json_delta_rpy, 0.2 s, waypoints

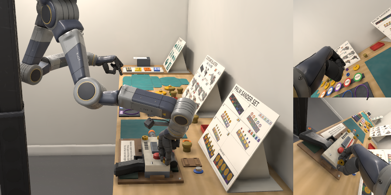R 393 -422 63, 0 0 -100, 6 100 0, 16, tips 16 30 124, 24 59 125, 7 62 125, -11 43 56, -22 42 51. L 408 276 220, 62 -16 -76, -74 20 -65, 0, tips 21 -44 80, 17 -48 124, 6 -44 74, -10 -40 66, -22 -39 59. Base. Camera -37 -1516 614, 30 91 -27, 95 -31 1

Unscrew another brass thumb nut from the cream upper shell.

{"right": {"position": {"x": 1.7, "y": -0.6, "z": 0.3}, "rotation": {"roll": -0.3, "pitch": 0.0, "yaw": -25.9}, "thumb": {"thumb_x": -0.1, "thumb_y": -1.2, "thumb_z": 0.2}, "index": {"index_x": 0.1, "index_y": 1.2, "index_z": 0.1}, "middle": {"middle_x": -0.5, "middle_y": 1.3, "middle_z": 0.2}, "ring": {"ring_x": 0.7, "ring_y": 0.3, "ring_z": 0.6}, "little": {"little_x": 0.4, "little_y": 0.0, "little_z": -0.1}}, "left": {"position": {"x": 0.6, "y": -0.3, "z": -0.1}, "rotation": {"roll": -0.2, "pitch": 0.5, "yaw": 0.0}, "thumb": {"thumb_x": -0.4, "thumb_y": 0.1, "thumb_z": 0.5}, "index": {"index_x": 0.0, "index_y": -0.5, "index_z": 0.3}, "middle": {"middle_x": -0.3, "middle_y": 0.0, "middle_z": 1.1}, "ring": {"ring_x": 0.0, "ring_y": 0.0, "ring_z": -0.1}, "little": {"little_x": 0.0, "little_y": -0.1, "little_z": 0.3}}, "base": {"forward": 0.0, "left": 0.1, "turn_left": 0.0}}
